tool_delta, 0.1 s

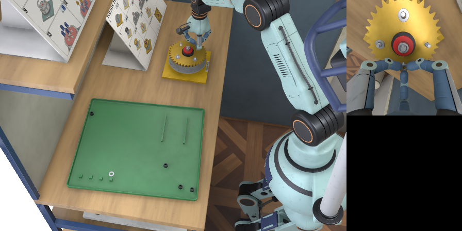R 107 1160 1209, 0 100 0, -8 0 100, 13, tips 0 -14 132, 13 7 132, -12 7 132. Base. Camera 1255, 1 81 59, 100 -1 0

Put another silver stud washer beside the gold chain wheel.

R498501501500500500487t500503498i496498497m504498497 B500500500
